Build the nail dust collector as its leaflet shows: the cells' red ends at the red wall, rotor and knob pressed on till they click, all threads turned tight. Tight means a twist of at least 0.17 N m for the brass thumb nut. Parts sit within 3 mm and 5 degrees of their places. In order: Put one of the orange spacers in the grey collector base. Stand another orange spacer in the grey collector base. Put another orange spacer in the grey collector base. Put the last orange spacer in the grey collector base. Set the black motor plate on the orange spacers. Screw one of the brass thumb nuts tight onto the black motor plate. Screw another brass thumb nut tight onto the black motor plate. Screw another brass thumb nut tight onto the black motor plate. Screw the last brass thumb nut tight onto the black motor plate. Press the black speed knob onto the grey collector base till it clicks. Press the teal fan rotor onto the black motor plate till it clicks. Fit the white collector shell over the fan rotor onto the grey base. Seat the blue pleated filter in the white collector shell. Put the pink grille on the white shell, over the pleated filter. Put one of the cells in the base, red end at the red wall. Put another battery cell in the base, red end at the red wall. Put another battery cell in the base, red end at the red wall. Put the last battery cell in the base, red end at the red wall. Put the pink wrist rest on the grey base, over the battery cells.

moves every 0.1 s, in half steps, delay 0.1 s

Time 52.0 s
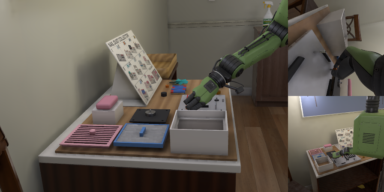C517 R536603523435571525459494409002t517534624i516558625m507544567r490542559e632545574

R500510500
hold
hold
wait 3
R500502500t500502499i500497499
R500504502t500501500i500499500
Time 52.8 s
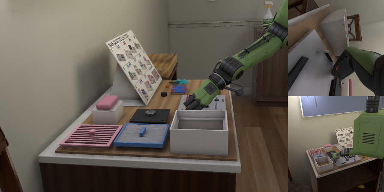C517 R536605523435571525459494409002t516534624i516558626m507544567r490542559e632546573

Rt500499500i500501500
R498498500t500497500i500503500
R498494500t500496500i500504500
R500488500t500493500i499508499m500500501r500500501
R502478500i499507500m500499503r500499504
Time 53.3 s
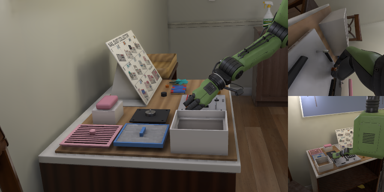C517 R536604523435571525459494409007t516531624i516562626m507544567r490542559e632546573

R500470500498502498500t499497501m500499505r500499505
R492466502494510494500m500500505r500499504
R484466507492518490500m500500502r500499503
R478464509488526488500i500499500m500500502
R476464511486530489500m500500502
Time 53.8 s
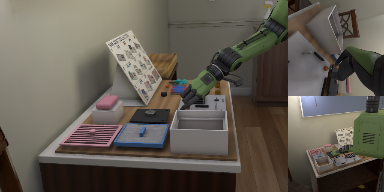C517 R534596524441576527450492414014t515526625i515568626m507543572r490540565e629543577

R474466513486530489500
R477468515488532490500
R477466517488532490500
R477468517488532492500
R479468517488532494500
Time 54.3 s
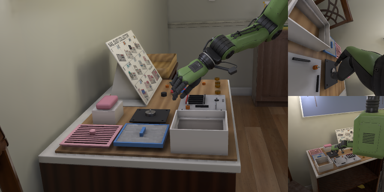C517 R529588529457584532427488433014t515526625i515567626m507543574r490540566e621540579

R481468517488534494500
R483470519488534494500
R485470517488534496500
R487470516488534498500
R487470518488534498500
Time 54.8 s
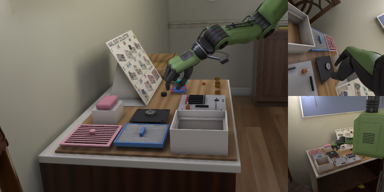C517 R525581533471590533409485460014t515526625i515567626m507543574r490540566e615538579

R487470518488534498500
R489472518490534498500
R491474516490530500500
R493476514492528500500
R494482512494522500500
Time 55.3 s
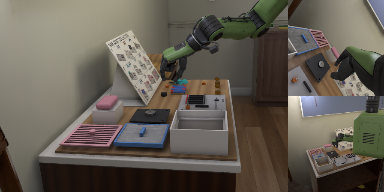C517 R522574537481593530402483490014t515526625i515567626m507543574r490540566e609536578

R494486508496516500500
R498492506498510500500
hold
hold
hold
B500500497
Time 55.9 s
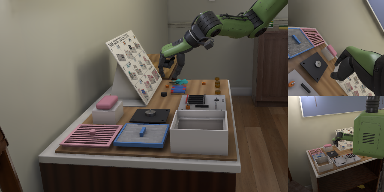C517 R522571539484594529401483501014t515526625i515567626m507543574r490540566e607536577

B500500488
B500500475
R500500502 B500500461
B500500449
R502500502 B500500439
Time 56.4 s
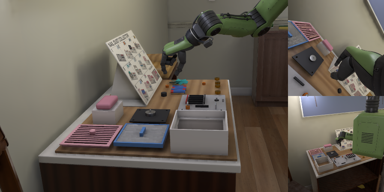C517 R525571552487594531402483510014t515526625i515567626m507543574r490540566e612535581

R502500502 B500500431
B500500426
B500500423
B500500423
B500500424
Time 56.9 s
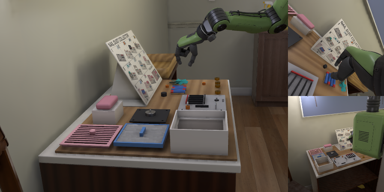C517 R544572590495594533408483535014t515526625i515567626m507543574r490540566e634535595

B500500429
B500500436
B500500445
B500500455
B500500468
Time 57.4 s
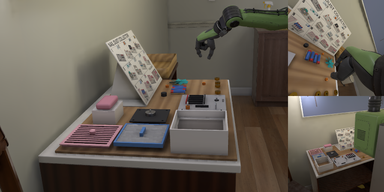C517 R567572617502594533418483554014t515526625i515567626m507543574r490540566e659535603

R499498498 B500500482
hold
R496498498
hold
hold
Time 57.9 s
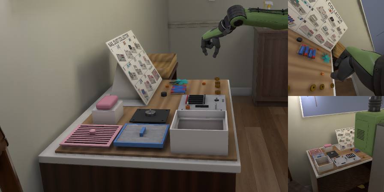C517 R574571623504594533421483559014t515526625i515567626m507543574r490540566e665535604

hold
R499508506497506502500
R498518514494512502500
R498528520492518503500
R499532524489524506500
